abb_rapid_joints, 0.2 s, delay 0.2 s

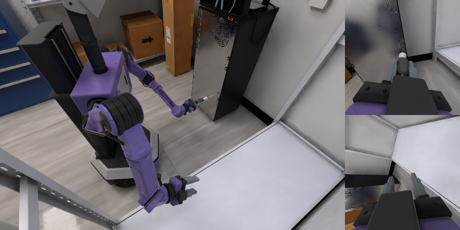R joints 145 25 -45 123 -100 76 57, 440 -444 582, 81 31 -50, -21 -64 -74, 47. L joints 28 26 110 71 -84 91 -112, 601 243 394, 89 46 0, 43 -82 -38, 29. Torso joints 386. Base. Camera 354 -671 1312, 2 65 -76, 100 -6 -3
T_ROB_R: MoveAbsJ [145.2,24.9,-44.8,123.3,-99.8,75.8,57.0], vmax, fine, tool0;
T_ROB_R: g_MoveTo 47.0;
T_ROB_L: MoveAbsJ [27.6,25.8,110.5,71.2,-84.4,90.9,-111.7], vmax, fine, tool0;
T_ROB_L: g_MoveTo 29.3;
Set_torso [386.0];
Set_base [0.0,0.0,0.0];

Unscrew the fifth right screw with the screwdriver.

T_ROB_L: MoveAbsJ [28.4,26.0,109.7,70.8,-83.6,91.0,-122.9], vmax, fine, tool0;
T_ROB_L: g_MoveTo 19.7;
Set_base [0.0,0.1,0.0];
